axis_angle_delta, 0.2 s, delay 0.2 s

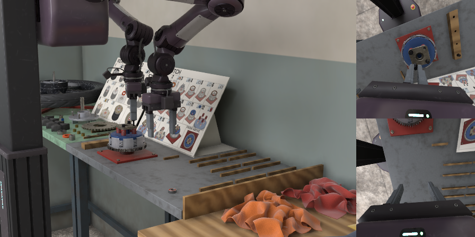R 288 -126 131, 0 0 -100, 100 0 0, 66. L 305 87 140, 0 0 -100, 41 91 0, 9. Base. Camera -521 -1466 508, 53 82 -21, 84 -54 0

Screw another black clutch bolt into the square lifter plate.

right position: 0.0 0.0 0.0; rotation: -1.00 -0.03 0.05 0.1
left position: 0.0 0.0 -1.0; rotation: 0.03 0.11 0.99 0.5; gripper: 0.0
base: 0.0 0.0 0.0
